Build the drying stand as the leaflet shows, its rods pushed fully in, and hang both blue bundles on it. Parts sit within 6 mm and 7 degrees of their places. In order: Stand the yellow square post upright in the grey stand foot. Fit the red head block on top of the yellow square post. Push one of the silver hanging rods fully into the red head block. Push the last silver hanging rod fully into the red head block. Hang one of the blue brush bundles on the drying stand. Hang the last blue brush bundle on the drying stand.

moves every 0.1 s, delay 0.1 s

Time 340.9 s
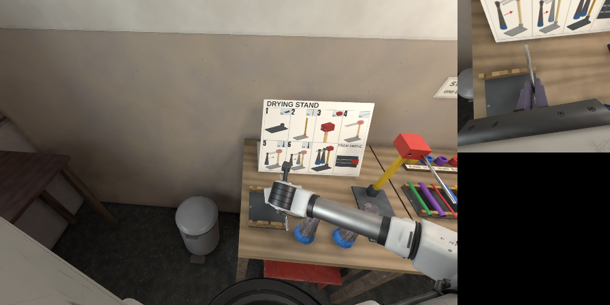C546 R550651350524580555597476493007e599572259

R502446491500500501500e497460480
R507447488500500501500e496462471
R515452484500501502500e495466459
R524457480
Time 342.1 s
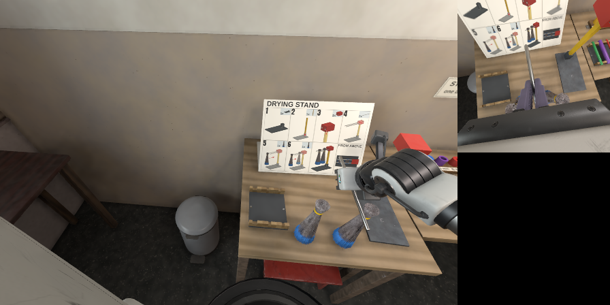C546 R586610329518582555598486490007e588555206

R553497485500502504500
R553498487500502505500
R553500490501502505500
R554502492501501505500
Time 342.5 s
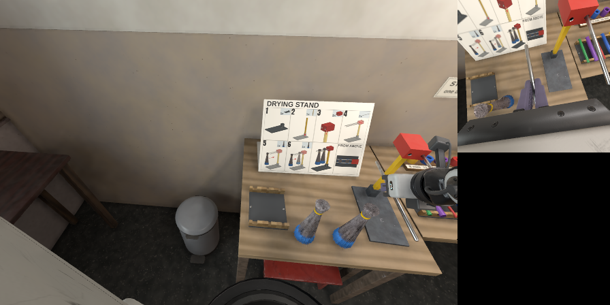C546 R608609323513582556599493488007e588562201

R550502498501501504500
R544502505500501504500
R532502511500501502500
R517501515500501501500
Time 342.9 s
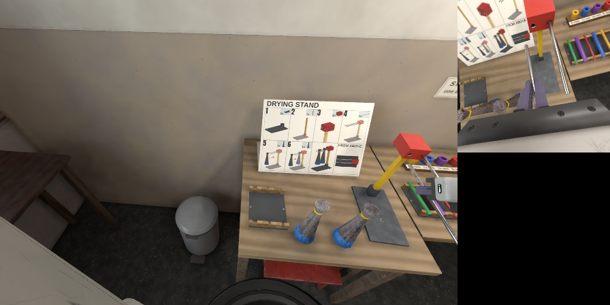C546 R628610323508582556599500487007e591567207

R506500514
R502499509
hold
R500499501
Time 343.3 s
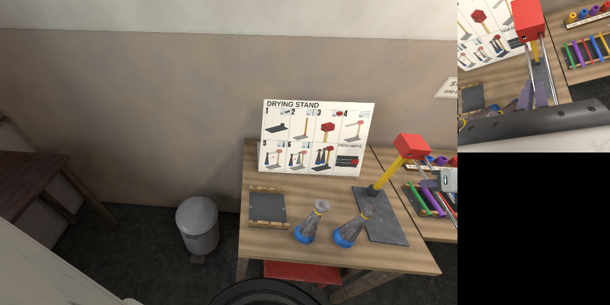C546 R631611328508582556599500486007e593567211

hold
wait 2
R499500505
R499499509
R500499511
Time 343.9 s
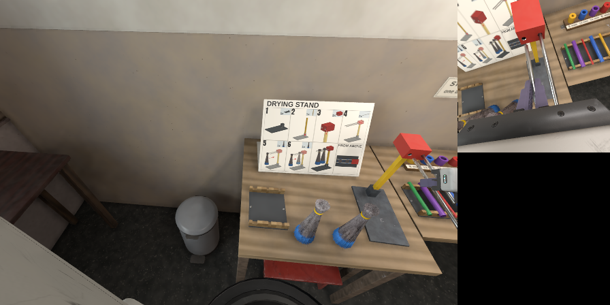C546 R630610329508582556599500486007e594567213

R501500509
R502500510
R502500510
R501499508
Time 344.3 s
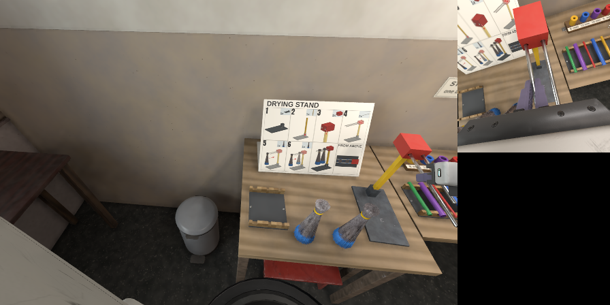C546 R631610333508582556599500486007e595567217

hold
R500499501
hold
hold
R501499510
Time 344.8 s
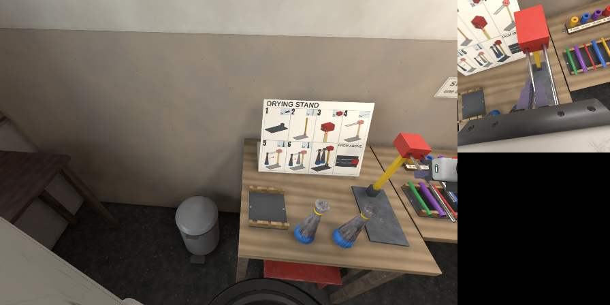C546 R631610335508583556599500486007e595567218

R503499521
R504500528
R504500526
R503499521501500500500
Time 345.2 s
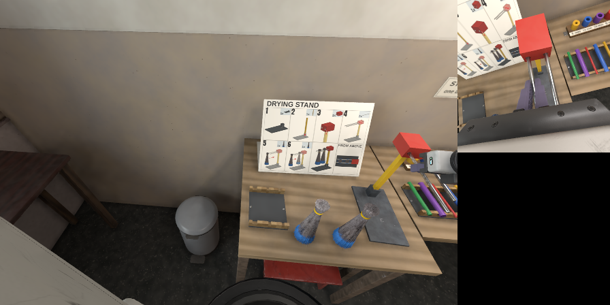C546 R633610343508583556599500486007e598566227

R502499515
R501499512
R501499508
R500499503
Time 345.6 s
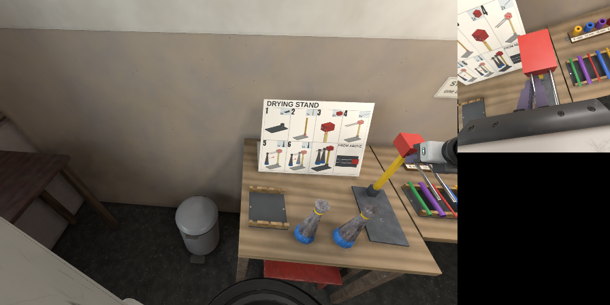C546 R633610349508582556599500486007e599567232

R500499499
R500499498
hold
hold
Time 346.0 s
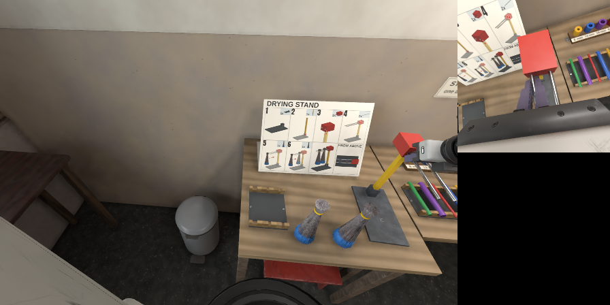C546 R633610349508582556599500486007e598567231

hold
R500500500500500500527
hold
hold
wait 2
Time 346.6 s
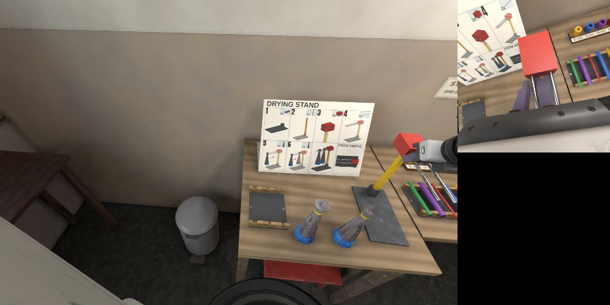C546 R633610349508582556599500486024e598567231

hold
R499493497
R499481493
R495473486499500500500
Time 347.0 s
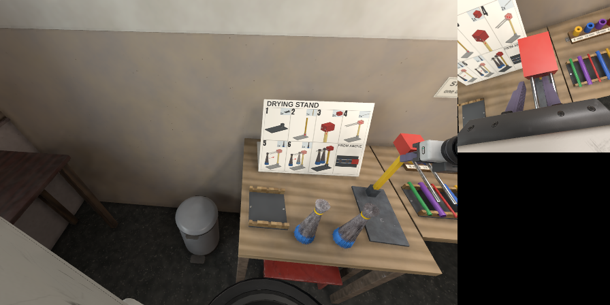C546 R633608348508582556599500486034e598565230

R488473481497500500500
R477478475495500501500
R467486470492499502500
R460494467490499502500
